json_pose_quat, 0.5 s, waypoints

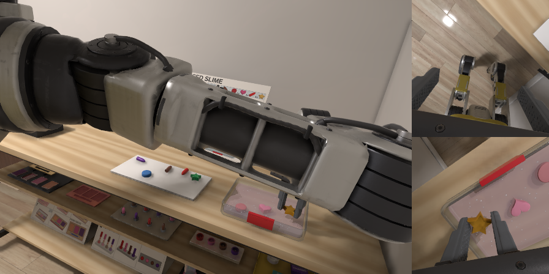R 204 -568 52, 0 0 -100, 73 68 0, 30. L 333 76 309, 0 0 -100, 0 -100 0, 110. Base. Camera -264 -298 403, 92 -11 -36, -8 -99 10
{"right": {"position": [0.204, -0.568, 0.052], "rotation": [0.001, 0.398, 0.917, 0.001], "gripper": 0.030}, "left": {"position": [0.333, 0.076, 0.309], "rotation": [0.000, 1.000, 0.001, 0.000], "gripper": 0.110}, "base": [0.000, 0.000, 0.000]}

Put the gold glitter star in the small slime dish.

{"right": {"position": [0.203, -0.566, 0.025], "rotation": [0.001, 0.397, 0.918, 0.001], "gripper": 0.020}, "left": {"position": [0.333, 0.075, 0.310]}}
